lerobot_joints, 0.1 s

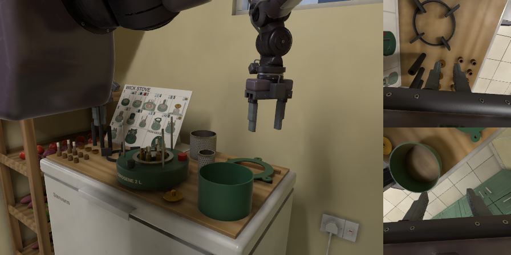R joints 126 59 -133 107 -75 14 86, 456 -324 243, 0 0 -100, 74 -68 0, 69. L joints 107 51 -127 91 -66 10 37, 508 325 161, 0 0 -100, -100 3 0, 22. Torso joints 855. Base. Camera -220 -451 407, 86 44 -25, 46 -89 2
{"right_j1.pos": 126.4, "right_j2.pos": 59.0, "right_j3.pos": -132.5, "right_j4.pos": 107.4, "right_j5.pos": -74.6, "right_j6.pos": 14.0, "right_j7.pos": 86.0, "right_grip.pos": 63, "left_j1.pos": 107.2, "left_j2.pos": 51.1, "left_j3.pos": -126.6, "left_j4.pos": 91.2, "left_j5.pos": -66.4, "left_j6.pos": 10.1, "left_j7.pos": 37.3, "left_grip.pos": 20, "t1.pos": 854.8, "forward.pos": 0.0, "left.pos": 0.0, "turn_left.pos": 0.0}

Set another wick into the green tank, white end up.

{"right_j1.pos": 126.5, "right_j2.pos": 59.0, "right_j3.pos": -132.5, "right_j4.pos": 107.4, "right_j5.pos": -74.7, "right_j6.pos": 14.1, "right_j7.pos": 86.0, "right_grip.pos": 63, "left_j1.pos": 105.7, "left_j2.pos": 57.7, "left_j3.pos": -126.5, "left_j4.pos": 89.4, "left_j5.pos": -66.6, "left_j6.pos": 8.5, "left_j7.pos": 31.1, "left_grip.pos": 20, "t1.pos": 854.0, "forward.pos": -0.1, "left.pos": 0.1, "turn_left.pos": 0.0}
